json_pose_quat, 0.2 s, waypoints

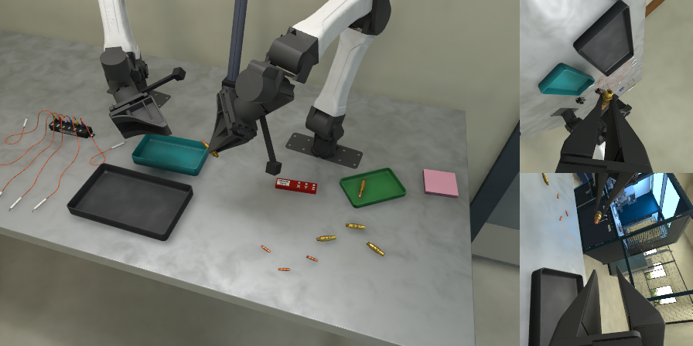R 318 3 174, 59 80 -12, 23 -3 97, 27. L 335 136 175, 25 -75 -62, 66 -33 67, 11. Camera 861 480 763, -62 -29 -73, -42 91 0
{"right": {"position": [0.318, 0.003, 0.174], "rotation": [0.143, 0.308, 0.682, 0.648], "gripper": 0.027}, "left": {"position": [0.335, 0.136, 0.175], "rotation": [0.436, 0.814, 0.382, -0.049], "gripper": 0.011}}

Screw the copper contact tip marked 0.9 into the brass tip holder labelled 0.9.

{"right": {"position": [0.312, -0.046, 0.185], "rotation": [0.245, 0.271, 0.717, 0.594]}, "left": {"position": [0.304, 0.184, 0.170], "rotation": [0.387, 0.802, 0.452, -0.051], "gripper": 0.006}}
